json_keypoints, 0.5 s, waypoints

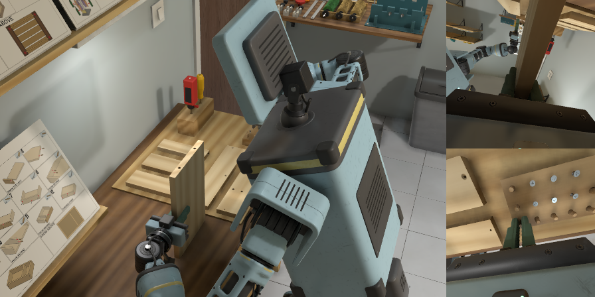R 339 -507 53, 1 -1 -100, 0 -100 1, 6. L 387 73 154, 0 -100 1, 100 0 0, 18. Base. Camera -205 1207 1281, 31 -75 -58, -92 -38 0
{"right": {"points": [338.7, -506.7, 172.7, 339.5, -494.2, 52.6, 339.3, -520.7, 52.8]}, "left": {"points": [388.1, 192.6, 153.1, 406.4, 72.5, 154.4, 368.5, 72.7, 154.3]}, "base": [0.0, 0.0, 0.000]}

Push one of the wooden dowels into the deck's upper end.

{"right": {"points": [339.5, -505.0, 202.4, 339.6, -495.0, 82.4, 339.6, -515.1, 82.4]}, "left": {"points": [386.7, 192.6, 153.5, 397.2, 72.6, 154.2, 377.2, 72.5, 154.3]}, "base": [-0.4, -0.3, 0.000]}
